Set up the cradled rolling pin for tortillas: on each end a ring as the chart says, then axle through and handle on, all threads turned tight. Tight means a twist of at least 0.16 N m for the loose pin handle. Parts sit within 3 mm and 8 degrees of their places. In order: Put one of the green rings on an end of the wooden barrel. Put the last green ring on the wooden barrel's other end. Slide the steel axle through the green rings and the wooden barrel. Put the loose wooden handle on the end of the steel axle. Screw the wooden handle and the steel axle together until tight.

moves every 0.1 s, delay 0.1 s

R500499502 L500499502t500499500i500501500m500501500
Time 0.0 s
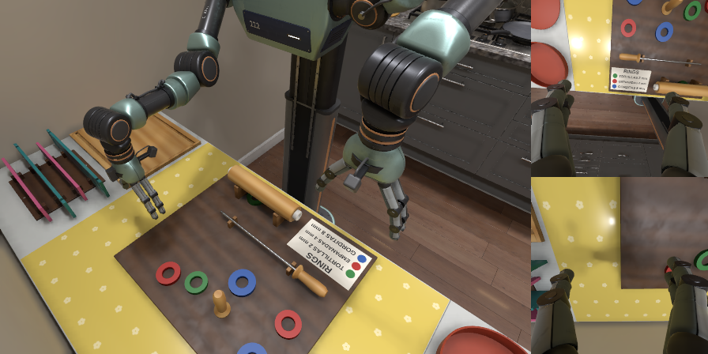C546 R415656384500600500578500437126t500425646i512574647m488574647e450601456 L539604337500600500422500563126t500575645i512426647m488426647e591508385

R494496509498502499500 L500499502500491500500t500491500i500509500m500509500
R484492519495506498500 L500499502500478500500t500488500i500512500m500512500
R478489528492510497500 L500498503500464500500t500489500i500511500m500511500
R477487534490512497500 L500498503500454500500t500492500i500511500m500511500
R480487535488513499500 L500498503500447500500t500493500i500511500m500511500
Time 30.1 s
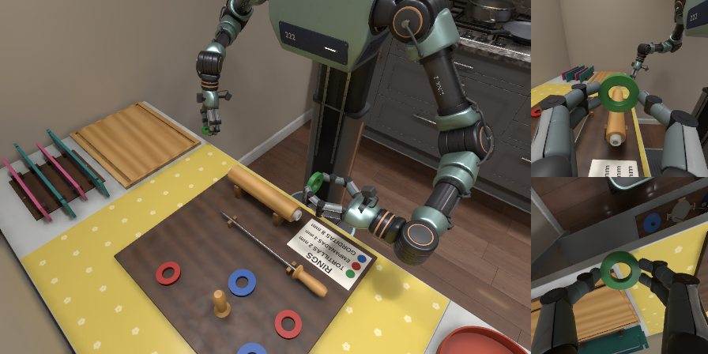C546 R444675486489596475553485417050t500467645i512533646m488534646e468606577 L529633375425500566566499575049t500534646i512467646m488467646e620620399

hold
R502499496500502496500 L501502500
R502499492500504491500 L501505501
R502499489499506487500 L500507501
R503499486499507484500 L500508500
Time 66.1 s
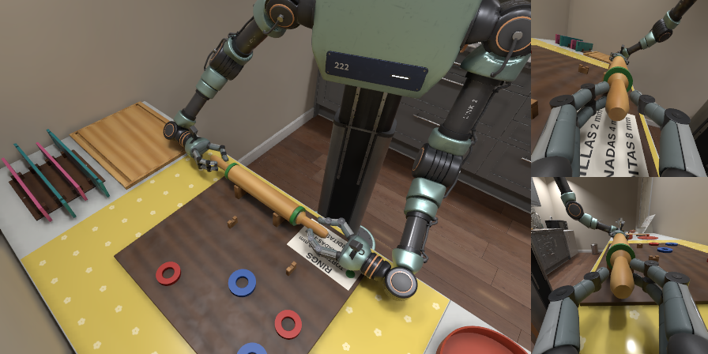C546 R459673437575500433434487426029t500477645i512523647m488522646e466615497 L533672372425500566562463569028t500523645i512478646m488478646e608637397

R501499500467500530500t500504500i500495500m500496500 L501498500537500466500
R501499500481500518500t500501500i500499500m500499500 L501499500522500480500t500501500i500501500m500499500
R502499500498500503500t500505499i500496499m500496499 L502499500503500497500t500495498i500504498m500504498
R502498501516500486500t500510496i500492497m500492497 L502499501482500516500t500489496i500508497m500508497
R502498501529500474500t500513495i500490496m500490496 L502500501467500531500t500487495i500510496m500510497
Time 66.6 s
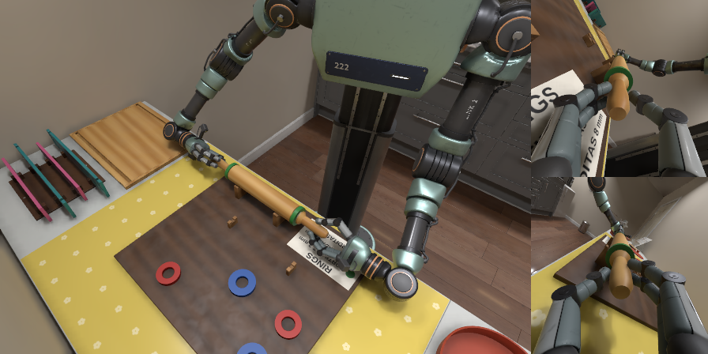C546 R459673437575500433449436443022t500480645i512519647m488519646e466615497 L533672372425500566534414538022t500520645i512482646m488480646e608637397

R501498501534500469500 L502500501460500536500
R501499501536500467500t500513495i500490497m500489497 L502500501458500537500t500488495i500511496m500510497
R501499501535500468500 L501500500459500537500t500488496
R501499501535500468500 L501500500460500537500
R500499501536500467500 L501500500458500538500
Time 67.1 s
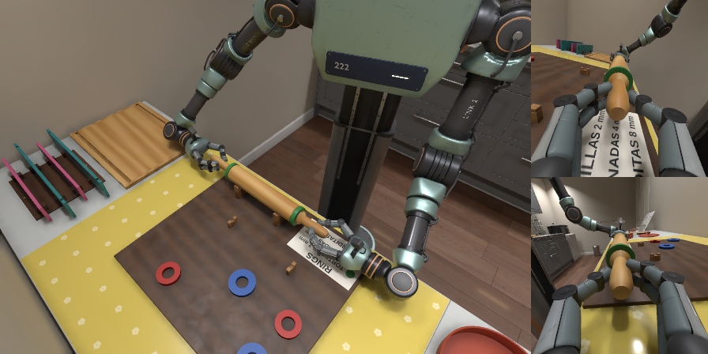C546 R460673437575500434434512426019t500482644i512517646m488518646e466615498 L533673372425501566566491575018t500518644i512482646m488482646e608637398

R501499501536500468500t500510497i500492498m500492498 L501499500459500537500t500491497i500508498m500507498
R501499501535500469500t500504499i500498499m500497499 L501499500460501536500t500497499i500503499m500502499
R501499501529500474500t500499500i500501500m500501500 L502499500467501530500t500501500i500499500m500499500
R501499501504500496500t500498500i500502500m500502500 L502499500495500505500t500502500i500498500m500498500
R502499501478500519500t500498500i500503500m500503500 L502499501524500479500
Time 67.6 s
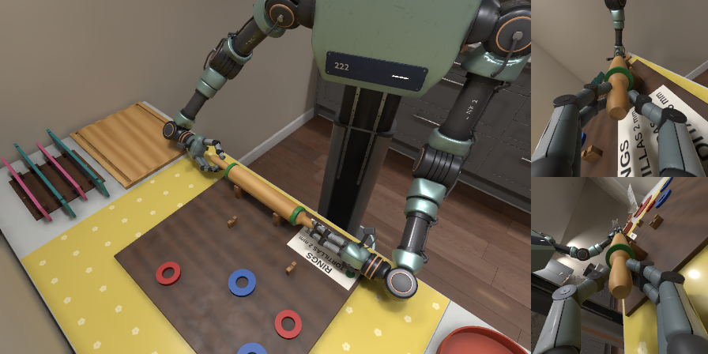C546 R459672437575500434463583458021t500480645i512517646m488518646e466615498 L533673372425500567543577547021t500519645i512482646m488481646e608637397

R502499501466500530500 L501499501538500466500
R501499500464500533500 L501498501541500462500
R501499500465500533500 L501498500541500463500
R501499500464500533500 L501499500542499462500
R501499501464500532500t500499500i500501500 L502499500541500463500
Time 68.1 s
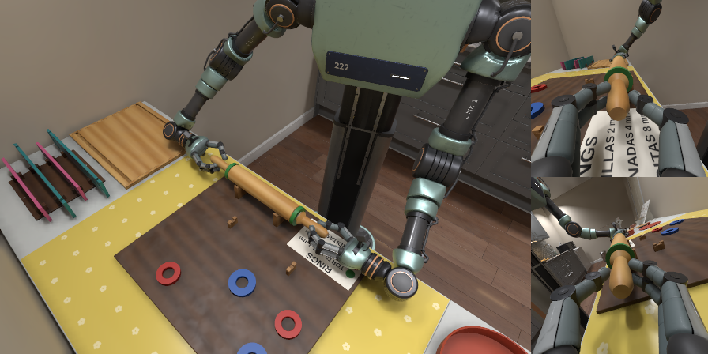C546 R459673437575500434435524427025t500478645i512521646m488521646e466615497 L533672372425500567566504575024t500521645i512480646m488479646e608637397

R502500501465500532500t500503500i500497500m500496500 L502498501541500464500t500497501i500503501m500502501
R502500500464500533500t500502500i500498500m500498500 L501498500542500462500m500503501
R501499500467500531500t500507498i500495499m500495499 L501499501538500465500t500499500i500501500m500501500
R501499500480500518500t500511496i500491497m500492497 L501499501522500479500t500494497i500505498m500505498
R501499501497500503500t500513495i500490496m500490496 L501499501503500497500t500489495i500509496m500508497
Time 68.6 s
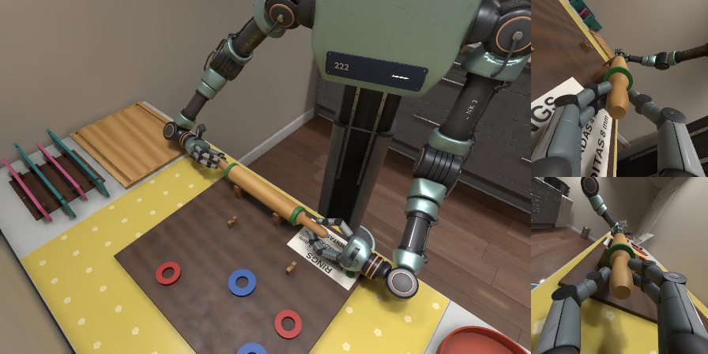C546 R459673437575500433444446437023t500480645i512519647m488520647e466615497 L533672372425500566542422547022t500520646i512481647m488480647e608637397

R501499501515500486500t500510496i500492497m500492497 L501499501483500516500t500487495i500510496m500510497
R501498501529500474500t500508497i500493498m500493498 L502500501467500531500m500509497
R501498501535500469500t500510497i500492498m500492498 L502500500460500537500t500487495i500511497m500511497
R501498501536500468500t500508497i500493498m500493498 L502500500458500537500t500489496i500509497m500509497
R501498501536500467500 L502500500458500538500t500491497i500507498m500507498
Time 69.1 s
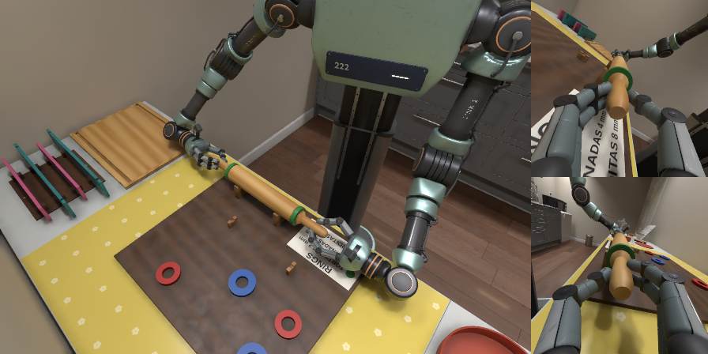C546 R459673437575500434435477427019t500482644i512517646m488518646e466615497 L533672372425500566558451565019t500518645i512482646m488481646e608637398

R501499501535500467500 L502500500459500538500
R501499500536500467500 L501500500458500538500
R501499500536500468500t500507498i500495499m500495499 L501499500459500537500t500493497i500505498m500505498
R501499501534500469500t500502500i500498500m500498500 L501499500461500535500t500498499i500502499m500502499
R501499501529500474500t500499500i500501500m500501500 L501499500466500530500t500501500i500499500m500499500
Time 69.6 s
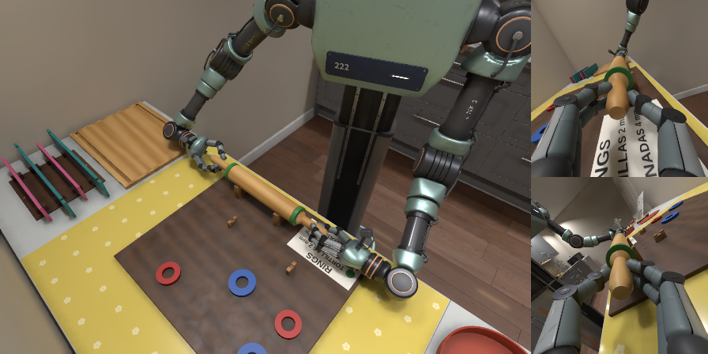C546 R459672437575500434448562441019t500482645i512517646m488518646e466615497 L533673372425500566557551565020t500519645i512482646m488481646e608637398

R501499501505500496500t500498500i500502500m500502500 L501499500494500505500t500502500i500498500m500498500
R501499501478500520500i500503500m500503500 L502499501525500478500t500502500i500497500m500497500
R501499501466500531500 L502499501539500466500
R502499500465500532500 L501499501541500463500m500499500
R502499500464500532500 L501498500541500463500t500501500i500498500
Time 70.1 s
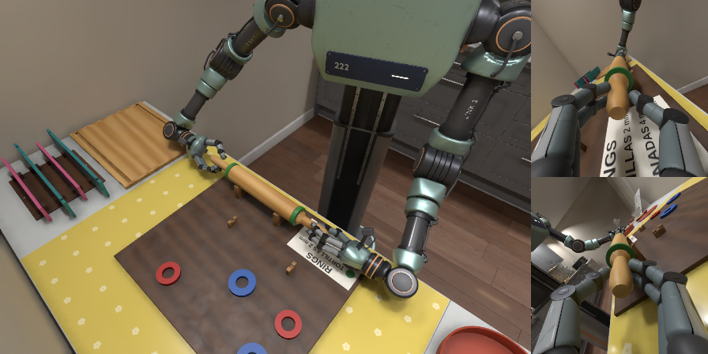C546 R459673437575500434445557438025t500479645i512521647m488521646e466615497 L533673372425500566559544567025t500522645i512480646m488478646e609637398

R501499501464500532500t500499500i500501500 L501498500541500464500
R501500501464500533500t500498500m500501500 L501499500542500463500t500502500
R501500500465500533500t500503500i500496500m500496500 L501499501541500463500t500497500i500504500m500503500
R501499500464500532500t500502500i500498500m500498500 L501499501541500463500m500504500
R501499500467500530500t500507498i500495498m500495498 L501499500538500466500
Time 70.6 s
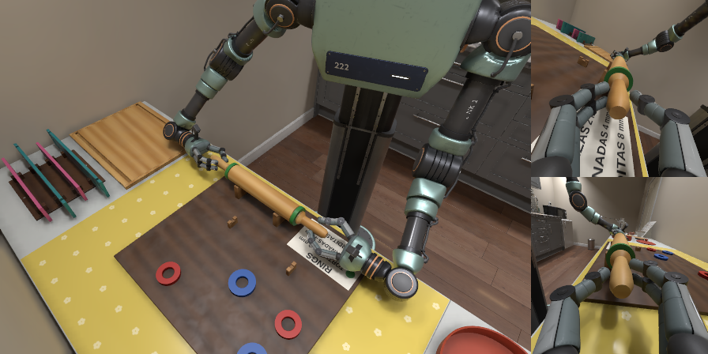C546 R459673437575500433437470429026t500478645i512521647m488521646e466615497 L533672372425500566555445562027t500522645i512478646m488479646e608637397

R501499500481500518500t500501500i500499500m500499500 L501498500522500480500t500499500i500501500m500501500
R501499501497500503500t500506498i500495499m500495499 L502499500503500497500t500494498i500504499m500504499
R502499501515500486500t500512496i500491498m500491498 L502499501482500516500t500489496i500507497m500508497
R502498500529500474500t500514494i500489496m500488496 L502499501467500530500t500492497i500506498m500507498
R501498501534500469500t500509497i500494498m500492498 L502500501460500536500t500491497i500508498m500508498
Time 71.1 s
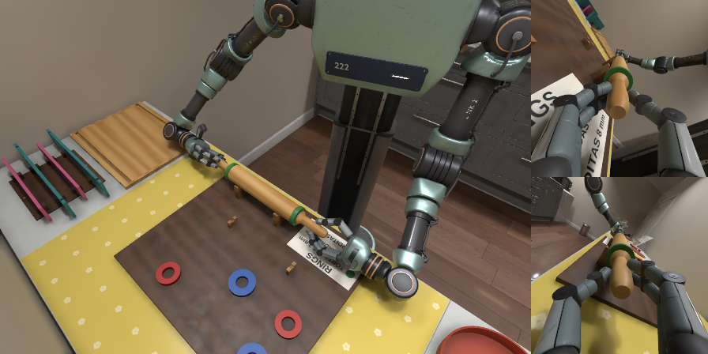C546 R459673437575500433447440441021t500481645i512518646m488519646e467615497 L533672372425500566537417542021t500519645i512481646m488481646e608637398

R501498501535500468500t500508497 L501500500459500537500
R501499500536500467500 L501500500459500537500
R501499501536500467500 L501500500458500538500
R501499501535500468500 L501500500459501537500
R501499501536500468500t500507498i500495499m500494498 L501500500459501537500t500493498i500505498m500505498
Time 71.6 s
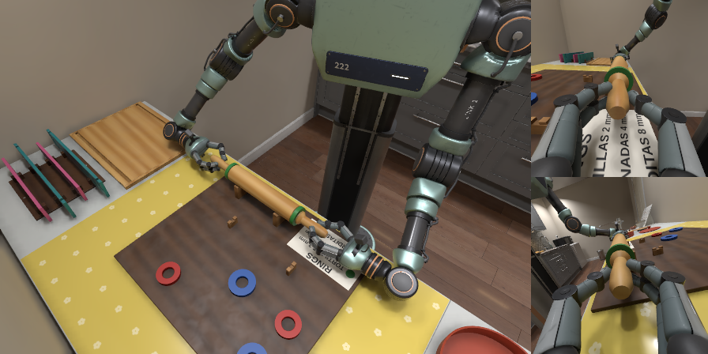C546 R459672437575499433437531429019t500482645i512517646m488518646e466615497 L533673372425500566566512575019t500518645i512482646m488482646e608637398

R501499500535500469500t500502499i500498499m500498499 L501499500460500536500t500498499i500502499m500502499
R501499501529500474500t500499500i500501500m500501500 L501499500466500531500t500501500i500499500m500499500
R501499501504500496500t500498500i500502500m500502500 L502499501495500505500t500502500i500498500m500498500
R501499501479500519500t500498500i500503500m500503500 L502499501525500478500t500502500i500497500m500497500
R502499501467500530500 L502499501538500466500
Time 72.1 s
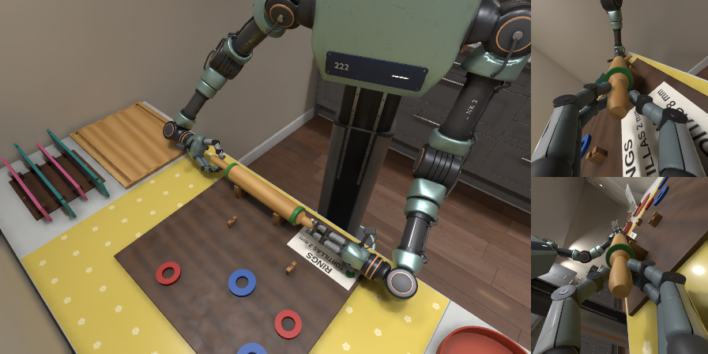C546 R459672437575500433461581456023t500480645i512519646m488519646e466615498 L533673372425500566544575550022t500521645i512481646m488480646e608637397

R502499501465500533500 L501498501540500463500
R501499500464500533500i500501500m500501500 L501498501542500462500i500499500
R501500500464500532500t500499500i500501500m500501500 L501499501541500463500t500501500i500499500
R501500500464500533500i500501500 L501499500541500463500
R501499501464500533500t500503500i500496500m500496500 L501498500541500463500t500497500i500504500m500503500
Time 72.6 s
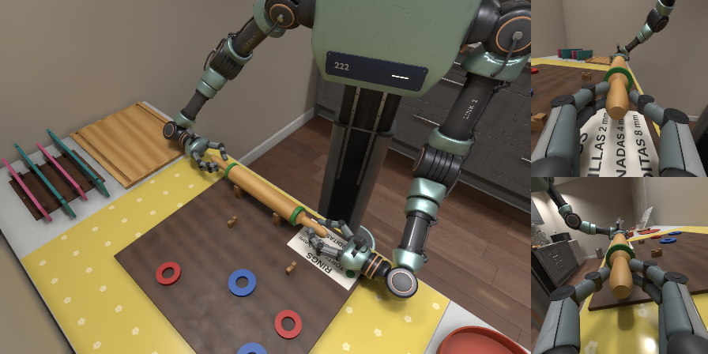C546 R459672437575500433434516426026t500478645i512521646m488522646e466615497 L533672372425500566566494575026t500522645i512479646m488478646e608637397

R501499501465500532500t500502500i500498500m500498500 L501498500541500463500m500504500
R502500500467500530500t500507499i500495499m500495499 L501499500538500466500t500496500m500504500
R502499500479500520500t500512496i500492497m500491497 L501499500524500478500t500499499i500501499m500501499
Rt500514494i500489496m500489496 Lt500493497i500505498m500505498
Rt500512495 Lt500488495i500509497m500510497
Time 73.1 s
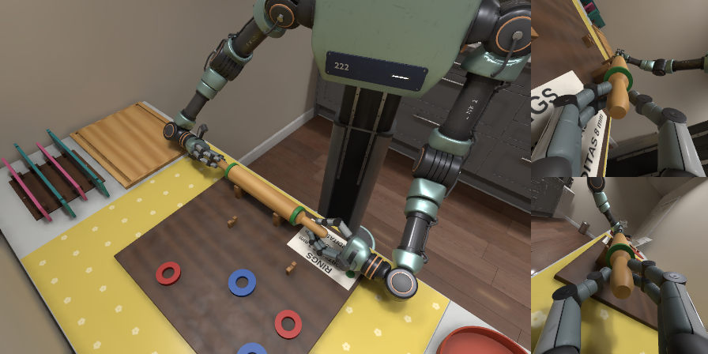C546 R459673437575500433450434444020t500482645i512518646m488519646e467615497 L533672372425500567532412536022t500520645i512481646m488480647e608637397

R501499501500500500500t500513495i500490497m500488496 L502499501500499500500t500488495i500509497m500511496
Lt500488496i500510497m500511497
L502499500500500500500t500488496
hold
R500499500501500499500 L502500500498500502500
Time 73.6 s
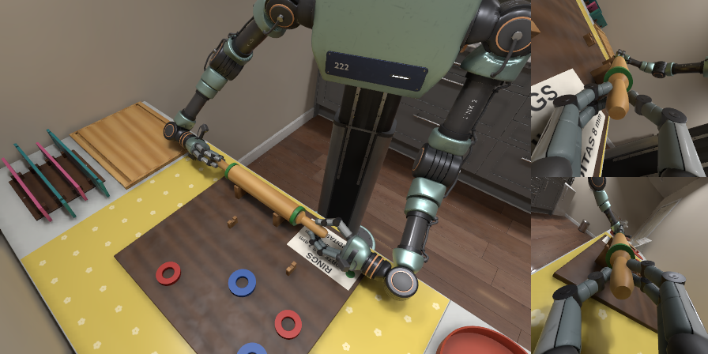C546 R459673437575500433450433445019t500482644i512517646m488518646e467615497 L533672372425500566531412535019t500518644i512482646m488481646e608637398

R500500500504500496500 L502500500494500505500
R501500500516500485500 L502500500481500517500
R501499501529500474500 L502500501467500530500
R500499501535500469500 L502500500461500536500
R500499500536500468500 L501500500459501537500
